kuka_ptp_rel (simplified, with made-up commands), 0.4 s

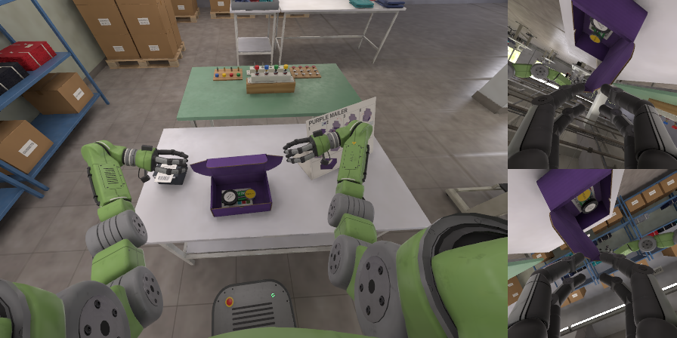R joints 27 23 28 52 151 -165 -72, 558 -199 246, 2 94 -33, -88 17 43, 22, tips 19 -19 147, 18 19 146, -18 19 147, -18 -19 147. L joints 26 20 44 34 143 -160 -83, 561 197 245, 1 -94 -33, 89 16 -43, 22, tips 18 19 146, 18 -19 147, -18 -19 147, -18 19 147. Torso joints 717. Base. Head -7 53. Camera 108 -9 775, 59 -7 -80, -12 -99 0

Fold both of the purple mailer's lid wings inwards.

R: PTP_REL {A1 -3.37, A2 -4.06, A3 5.61, A4 7.92, A5 -14.59, A6 1.68, A7 -20.89}
R: GRIP(22.0)
L: PTP_REL {A1 -3.32, A2 -2.36, A3 -2.35, A4 16.89, A5 -11.63, A6 0.12, A7 -16.48}
L: GRIP(21.8)
